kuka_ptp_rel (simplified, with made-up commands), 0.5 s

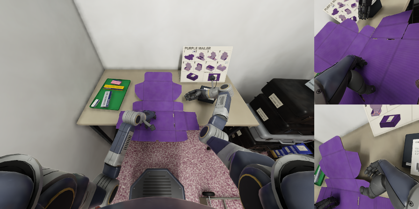R joints 13 46 22 48 35 -90 10, 608 -216 898, -17 88 -44, 88 -6 -47, 40, tips 15 19 124, 21 74 125, 4 74 125, -13 75 122, -28 76 109. L joints -10 7 -8 99 10 -71 -15, 447 46 817, -1 1 -100, -83 55 2, 75, tips 15 -8 126, 21 -98 126, 4 -99 124, -12 -97 121, -28 -98 106. Torso joints 605. Base. Head 0 52. Camera 106 -2 1459, 62 0 -79, 0 -100 0

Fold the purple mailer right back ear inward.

R: PTP_REL {A1 -2.39, A2 -0.50, A3 -8.47, A4 7.00, A5 -9.38, A6 0.67, A7 -3.95}
R: GRIP(40.0)
L: GRIP(83.7)
L: SET_thumb({thumb_x 0.1, thumb_y 5.0, thumb_z -1.0})
L: SET_index({index_x 0.1, index_y -3.2, index_z -1.2})
L: SET_middle({middle_x 0.0, middle_y -1.2, middle_z 0.0})
